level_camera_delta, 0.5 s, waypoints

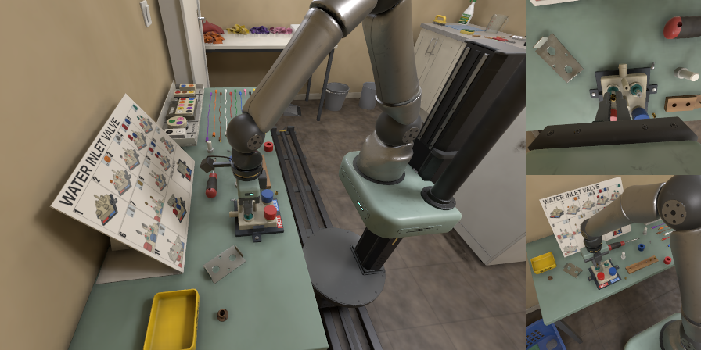R -27 483 411, 0 100 0, -13 0 99, 9. Base. Camera 1379, 2 67 74, 100 -3 0

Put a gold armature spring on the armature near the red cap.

R500500500500500500515
